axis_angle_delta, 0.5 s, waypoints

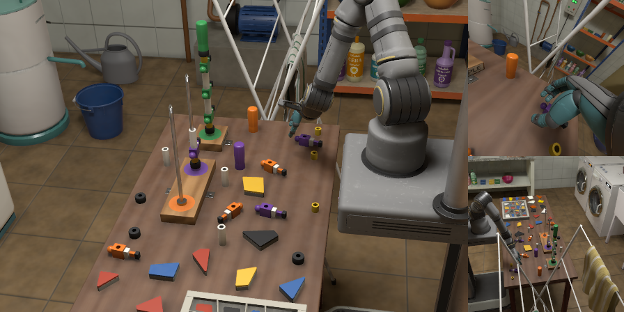R 323 -274 73, 37 -2 -93, -4 -100 0, 37, tips 13 15 104, 20 64 105, 5 64 106. Base. Camera 158 1237 1069, 18 -79 -58, -98 -19 -4

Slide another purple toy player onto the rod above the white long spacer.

position: -5.0 -3.0 -2.1; rotation: 0.02 0.00 -1.00 11.7; gripper: 3.7; thumb: 0.0 0.0 0.0; index: 0.0 0.0 0.0
base: 0.0 0.0 0.0
